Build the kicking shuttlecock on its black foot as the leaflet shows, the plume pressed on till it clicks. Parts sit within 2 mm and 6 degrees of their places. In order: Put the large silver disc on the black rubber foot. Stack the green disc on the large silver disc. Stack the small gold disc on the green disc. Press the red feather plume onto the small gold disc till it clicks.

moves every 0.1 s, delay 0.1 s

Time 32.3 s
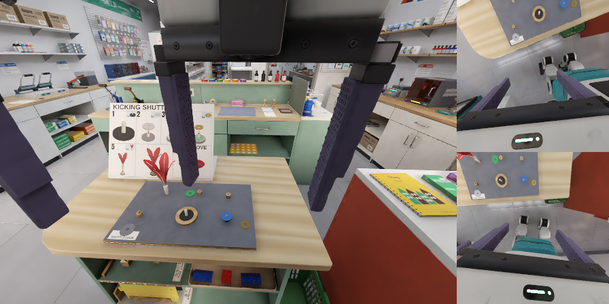C530 R505534286500600500596500473128e570482251 L438538284500600500596500473128e384490235

hold
B499500496
B497500485
B494500471
L501500500 B492500457
B490501446
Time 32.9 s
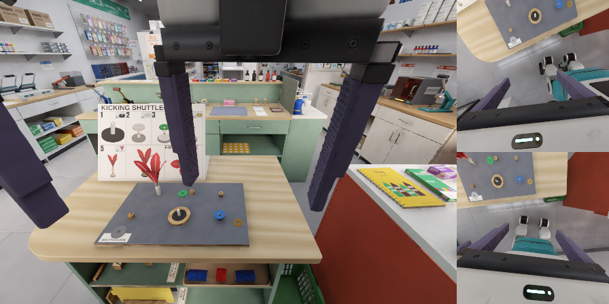C530 R505534286500600500596500473128e570482253 L438538284500600500596500473128e384490234

R501500500 B488501438
L500500500 B486501433
B486501430
B487501430
R500500500 B488501434
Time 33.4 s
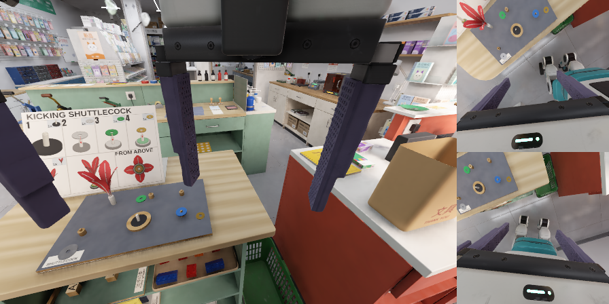C530 R505534286500600500596500473128e569482254 L438538284500600500596500473128e384490233

B488500441
B490500450
B493500462
R499500501 B496500475
B498500489
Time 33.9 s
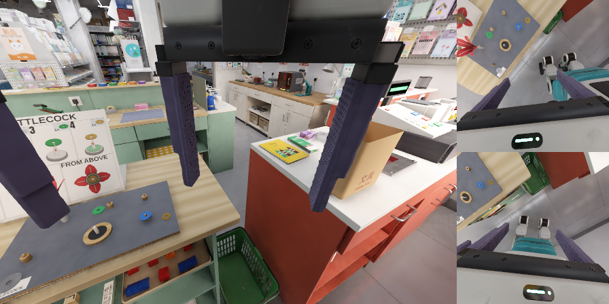C530 R505534286500600500596500473128e570482252 L438538284500600500596500473128e384490235

R499500500 L499500499
hold
hold
hold
hold
hold
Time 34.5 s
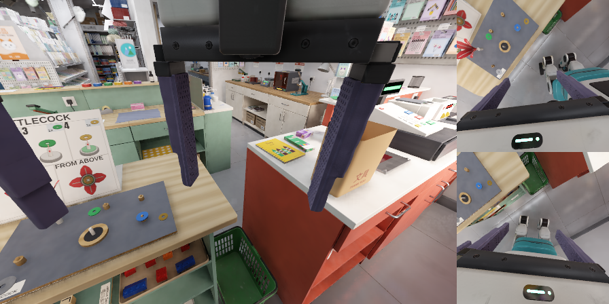C530 R505534286500600500596500473128e570482252 L438538284500600500596500473128e384490235

L491510501500498500460
L481520502500496500460
L472528504500494500460
L467534504500492500460e476535496
L465537504500492500460e477538493
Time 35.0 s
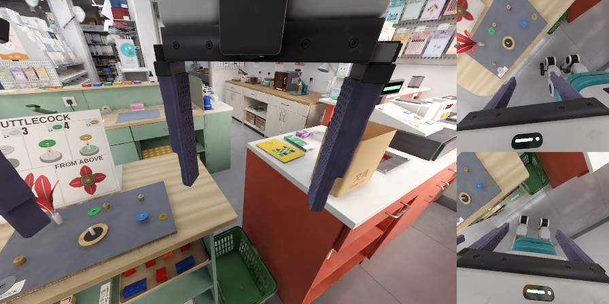C530 R505534286500600500596500473128e570482251 L428548285501600500598499480083e377498235

L465537504500492501477e481537490
L464537504500492501500e488530483
L464537504500492501500e495520476
L464537504500492502500e499511473
L463537504500492502500e503505477
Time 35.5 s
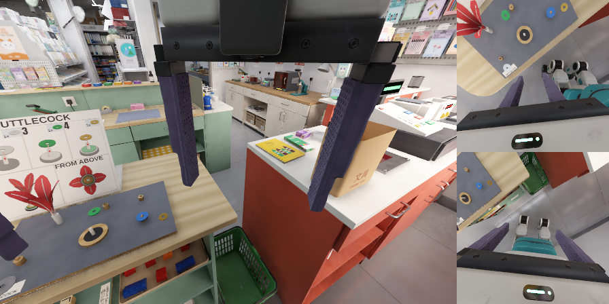C530 R505534286500600500596500473128e570482252 L407571288501600500600499497052e368517225

L463537504501492501500
L463537505501491501500
L463536504500491501500
L465534504500492501500
L471527503501494502500
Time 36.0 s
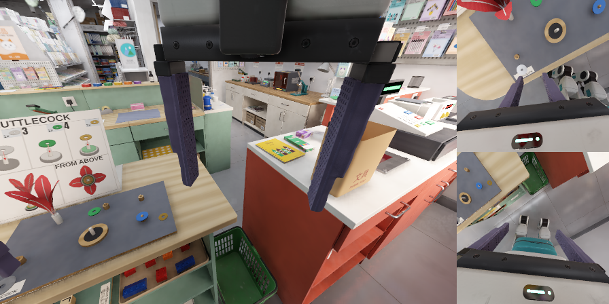C530 R505534286500600500596500473128e570482251 L388591290501600499599499512052e369519218

L479519502501495502500
L489510501
hold
hold
hold
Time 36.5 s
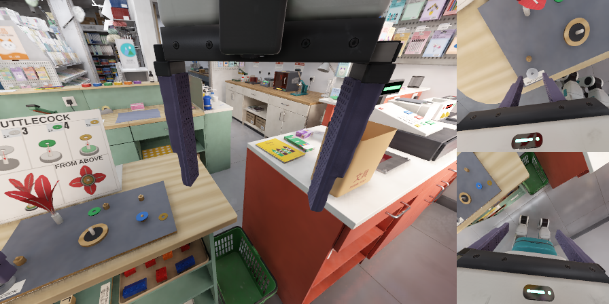C530 R505534286500600500596500473128e570482251 L383597291500600500599500516052e370519217

L499507501500500500494
L499514501
L499517501
L500517501
L500513501
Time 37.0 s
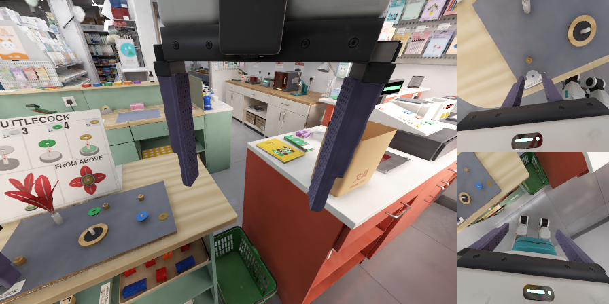C530 R505534286500600500596500473128e570482251 L382603291500600500599500516046e369519219

L500508500
L500504500
L500502500
hold
L500502500500500500460
L500502500500500500460
L500502500500500500460
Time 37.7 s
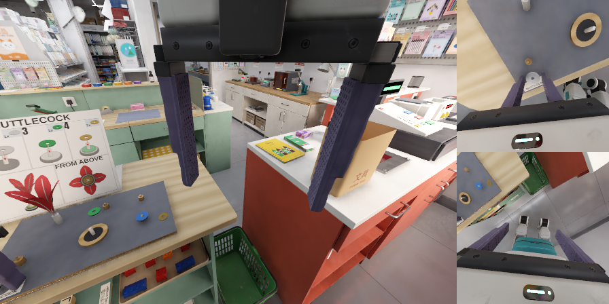C530 R505534286500600500596500473128e570482252 L382606291500600500599500516046e369520220

hold
L500502500500500499464
L500502500
L500502500500500500500
hold
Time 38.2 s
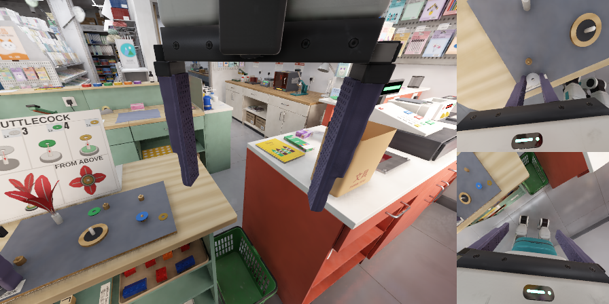C530 R505534286500600500596500473128e570482252 L382606291500600500599500516035e369520220

hold
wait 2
L500488500
L502474503500499500500
L513472514500494500500
L525479526500489500500
